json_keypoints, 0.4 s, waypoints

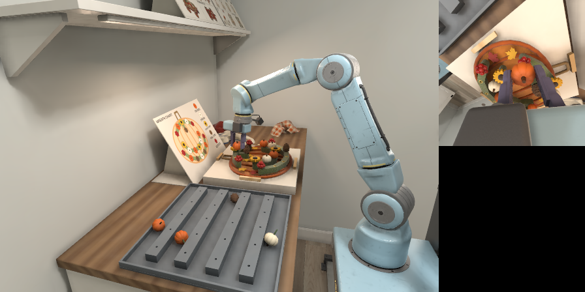R 531 -161 1008, 5 8 -100, 94 -35 2, 34. Base. Camera 291 802 1363, 30 -89 -34, -95 -31 -4
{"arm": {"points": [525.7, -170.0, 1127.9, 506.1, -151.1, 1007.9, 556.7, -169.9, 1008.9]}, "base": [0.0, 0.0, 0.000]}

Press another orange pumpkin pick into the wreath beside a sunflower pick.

{"arm": {"points": [543.4, -250.3, 1095.6, 550.5, -216.5, 980.2, 568.6, -225.0, 980.6]}, "base": [0.0, 0.1, 0.000]}
